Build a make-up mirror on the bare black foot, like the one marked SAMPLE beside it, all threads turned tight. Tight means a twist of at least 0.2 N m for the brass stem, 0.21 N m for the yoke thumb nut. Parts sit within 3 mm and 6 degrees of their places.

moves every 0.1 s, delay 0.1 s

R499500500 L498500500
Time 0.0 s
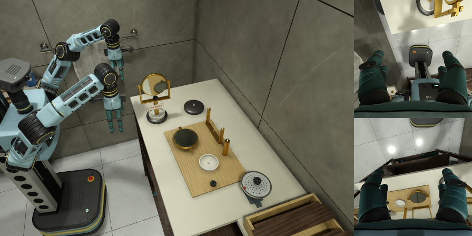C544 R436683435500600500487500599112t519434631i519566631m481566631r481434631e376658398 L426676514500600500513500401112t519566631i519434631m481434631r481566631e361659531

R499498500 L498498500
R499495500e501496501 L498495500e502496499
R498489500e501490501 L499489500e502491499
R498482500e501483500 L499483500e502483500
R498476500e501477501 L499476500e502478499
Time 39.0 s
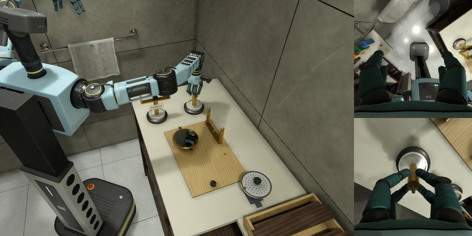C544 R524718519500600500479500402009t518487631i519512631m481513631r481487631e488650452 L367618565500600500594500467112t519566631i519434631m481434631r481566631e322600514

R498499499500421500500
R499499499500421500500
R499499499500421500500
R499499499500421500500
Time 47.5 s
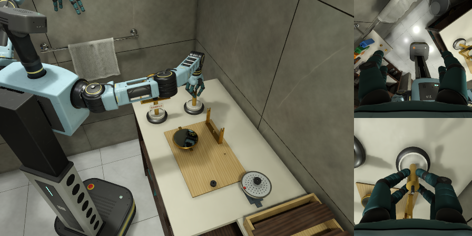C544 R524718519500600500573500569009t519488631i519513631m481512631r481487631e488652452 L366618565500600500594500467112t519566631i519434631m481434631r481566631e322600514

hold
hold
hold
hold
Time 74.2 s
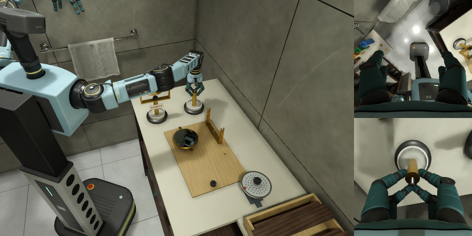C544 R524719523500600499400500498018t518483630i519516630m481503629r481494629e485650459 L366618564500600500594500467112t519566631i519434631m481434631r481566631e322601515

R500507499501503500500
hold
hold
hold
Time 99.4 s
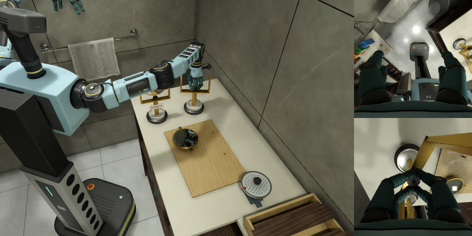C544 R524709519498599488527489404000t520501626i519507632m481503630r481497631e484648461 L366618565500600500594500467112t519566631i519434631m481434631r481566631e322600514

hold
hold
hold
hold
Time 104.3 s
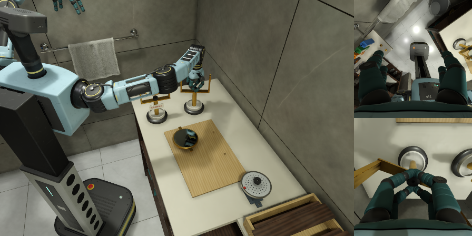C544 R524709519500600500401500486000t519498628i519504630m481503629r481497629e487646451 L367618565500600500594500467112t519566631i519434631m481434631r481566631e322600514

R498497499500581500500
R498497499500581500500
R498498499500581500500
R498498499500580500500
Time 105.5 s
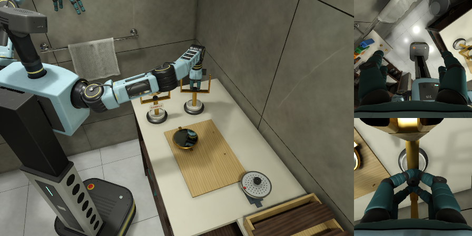C544 R525709519499600500509500600000t520498628i519505630m481503629r481497629e487644452 L367618565500600500594500467112t519566631i519434631m481434631r481566631e322600514

Ri500475483r500523485
R498498499500497500500t499507496i500483489m500485491r500515491
R498498499500492500500t499495501i500499497m500501499r500499499
R498498499500481500500t499486503i500511501m500513503r500488502
R498497499500468499500t499484503i500515502m500516503r500485502
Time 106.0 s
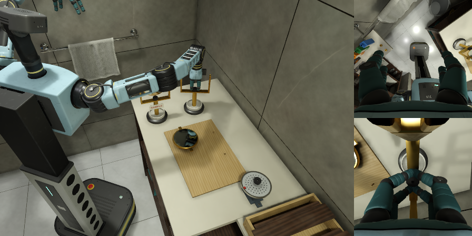C544 R524709519499600500498500600002t519490630i519508630m481508629r481492630e487645452 L367618565500600500594500467112t519566631i519434631m481434631r481566631e321600514

R498497499500450500500t499486502i500515502m500516503r500485502
R498499499500435500500t500494500i500508501m500509501r500492501
R499499499500425500500t500499500i500502500m500502500r500498500
R499499499500420500500t500502500i500499500m500499500r500501500
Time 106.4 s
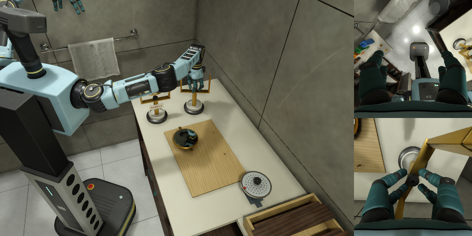C544 R524709519500600500445500583021t519481631i519519631m481519631r481481631e487645452 L366618565500600500594500467112t519566631i519434631m481434631r481566631e322600514

R499499499500418500500
R498499499500417500500e499500502
R498498499501417500500i500499500
R498498499501417500500
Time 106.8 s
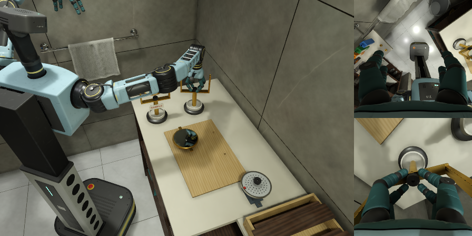C544 R524709519500600500400500499018t518483631i519517631m481517631r481482631e487646452 L366618565500600500594500467112t519566631i519434631m481434631r481566631e322600514

R499498499501417500500
R499499499500418499500
R499499499500418499500
R498499499500417500500
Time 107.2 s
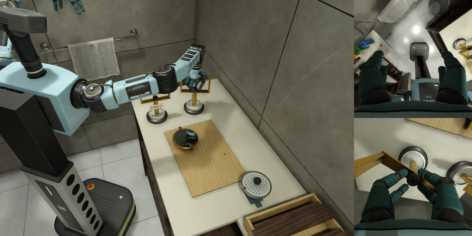C544 R524708519500600500430500429018t518483631i519517631m481517631r481483631e488647451 L367618565500600500594500467112t519566631i519434631m481434631r481566631e322600514

R498498499500417500500
R498498499500417500500e499500502
R498498499500417500500
R499498499500417500500
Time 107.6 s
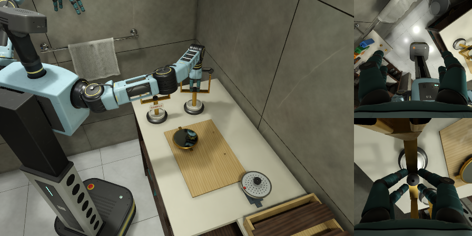C544 R524708519500600500511500401018t518483631i519517631m481517631r481483631e488647451 L366618565500600500594500467112t519566631i519434631m481434631r481566631e322600514

R499498499501417500500
R499499499501418500500
R498499499501418500500
R498499499500418500500e499500503
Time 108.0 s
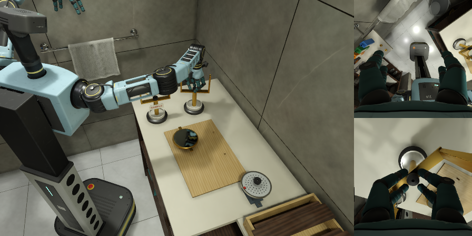C544 R524708519500600500590500456018t518483631i519517631m481517631r481483631e488648451 L366618565500600500594500467112t519566631i519434631m481434631r481566631e322600514

R498499499500417500500
R499498500500417500500
R499498499500417500500
R499498499500421500500
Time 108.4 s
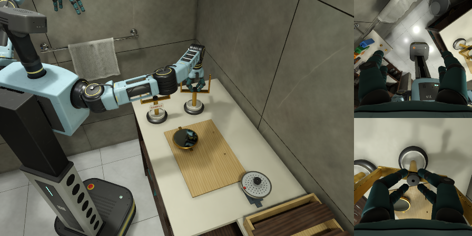C544 R524708519500600500595500532018t518483631i519517631m481517631r481483631e488648451 L366618565500600500594500467112t519566631i519434631m481434631r481566631e322600514

R498499499500442500500
R498499499500466500500
hold
hold
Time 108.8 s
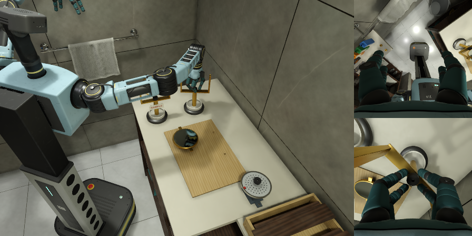C544 R524708519500600500568500574018t518483631i519517631m481517631r481483631e488648451 L366618565500600500594500467112t519566631i519434631m481434631r481566631e322600514

hold
hold
R498499499500502500500t500505500i500495500m500495500r500505500
R498499499500504500500
R498499499500506500500t500505500i500495500m500495500r500505500
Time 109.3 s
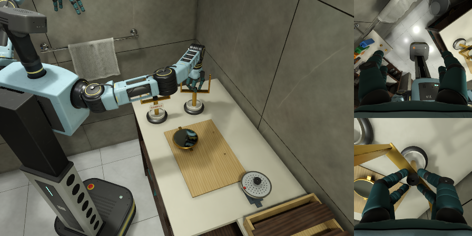C544 R524708519500600500568501573010t518487631i519513631m481514631r481486631e488648451 L366618565500600500594500467112t519566631i519434631m481434631r481566631e322600514

R499499499500506500500t500505500i500495500m500495500r500505500
R499499499500507500500t500505500i500495500m500495500r500505500
R499499499500510500500t500505500i500495500m500495500r500505500
R498499499500518500500t500505500i500495500m500495500r500505500
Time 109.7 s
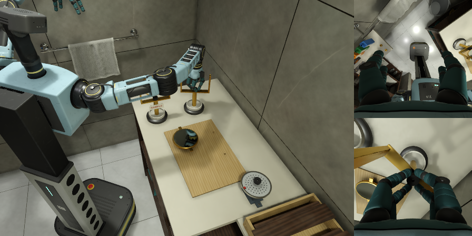C544 R524708519499600500575501567000t518492631i519508631m481509631r481491631e488648452 L366618565500600500594500467112t519566631i519434631m481434631r481566631e322600514

R498499499500529499500i500495500m500495500r500505500e499496502
R498499499500547499500t500509496i500487494m500486494r500513494
R499499499500563499500t500517490i500476486m500475485r500524486
R499499499500574500500t500523486i500469478m500468478r500530479
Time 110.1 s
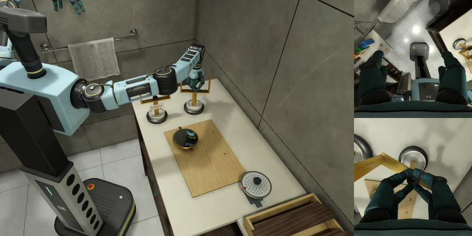C544 R524708519500600500597500522000t519496630i519503630m481504630r481498629e488648451 L367618565500600500594500467112t519566631i519434631m481434631r481566631e322600514

R499499499501579500500t500524485i500467476m500466475r500532477
R498498499501581500500t499524485i500467474m500466473r500532475
R498498499500582499500t499525483i500465472m500464471r500533473
R498498499500582500500e499496503
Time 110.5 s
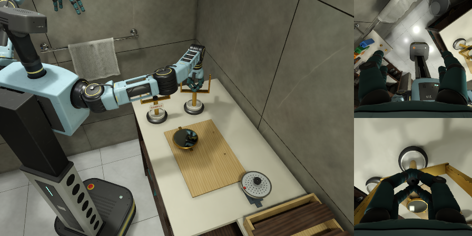C544 R524708519500600500586501449000t519497630i519503630m481504630r481498629e488648451 L367618565500600500594500467112t519566631i519434631m481434631r481566631e322600514

R498498499500582500500
R499498499500582500500
R499498499500582500500
R499498499500583500500
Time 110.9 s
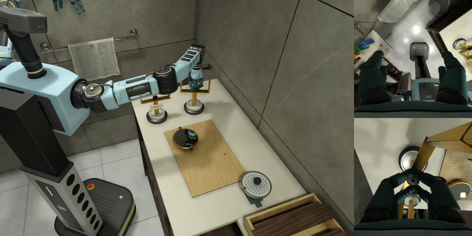C544 R524708519500600500516500401000t519497630i519503630m481505631r481498629e488647451 L366618565500600500594500467112t519566631i519434631m481434631r481566631e322600514

R498498499500583500500i500465471
R498498499500583500500m500463470
R498498499499582500500
R498498499499582500500t499524484e498497506
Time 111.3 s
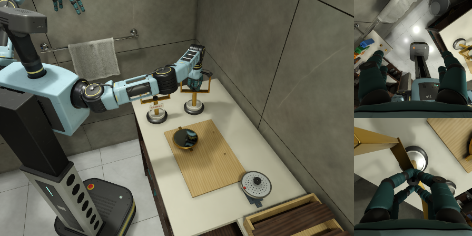C544 R525708519500600500426500433000t519497630i519504630m481505631r481499629e488647451 L367618565500600500594500467112t519566631i519434631m481434631r481566631e322600514

R498498499499582500500
R498498499500582500500
R498498499500582500500m500463469
R498498499500582500500
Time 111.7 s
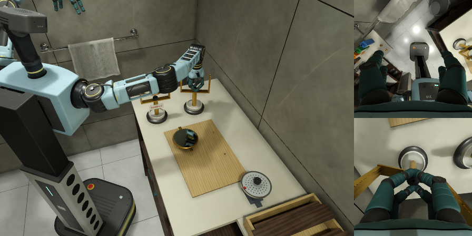C544 R525708519500600500401500515000t520497630i519504630m481505631r481499628e487646452 L367618565500600500594500467112t519566631i519434631m481434631r481566631e321600514

R498498499500583500500e498496503
R498498499500583499500
R498498499500583499500
R498498500500582500500r500531475
